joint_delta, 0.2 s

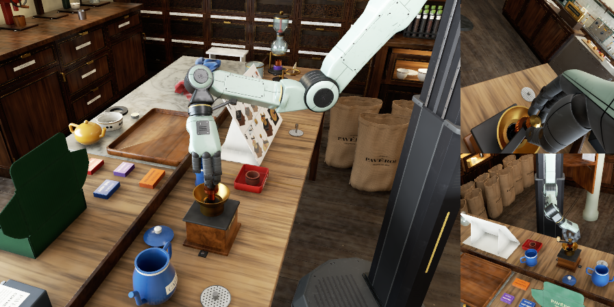R joints 0 30 75 38 -101 -81, 639 121 219, 1 -1 -100, 0 100 -1, 17, tips 19 37 148, 31 73 150, 8 74 150, -13 48 72. Torso joints 836. Base. Camera 697 994 817, -11 -85 -52, -99 13 0

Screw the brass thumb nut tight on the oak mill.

R500432611465587695485t501514496i498492498m500493498r500501497 B500500500
